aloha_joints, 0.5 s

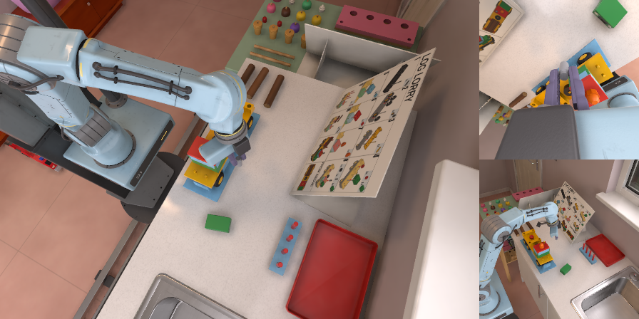R joints 11 20 28 92 -42 72 34, 575 56 195, 21 -12 -97, -50 -87 0, 14. Torso joints 484. Base. Camera 709 -151 769, -21 32 -92, 90 42 -6
[0.198, 0.348, 0.489, 1.612, -0.728, 1.254, 0.585, 0.19, 0.484, 0.000, 0.000, 0.000]

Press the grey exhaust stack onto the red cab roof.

[0.190, 0.178, 0.514, 1.822, -0.641, 1.199, 0.645, 0.00, 0.484, 0.000, 0.000, 0.000]
